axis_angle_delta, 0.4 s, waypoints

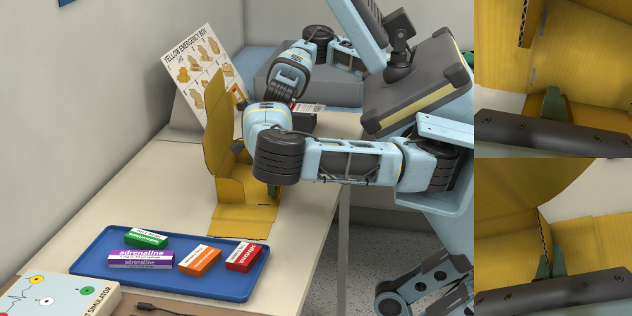R 515 -128 867, 37 1 -93, 1 -100 0, 2. L 436 63 874, -1 -9 -100, 2 -100 9, 0. Base. Camera 223 1590 1690, 17 -89 -42, -98 -17 -4

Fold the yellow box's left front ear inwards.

right position: -0.1 0.1 -1.4; rotation: 0.16 0.36 0.92 0.4; gripper: 0.0
left position: 1.7 7.7 0.2; rotation: -0.07 -1.00 0.00 3.9; gripper: 1.8
base: 0.0 0.0 0.0
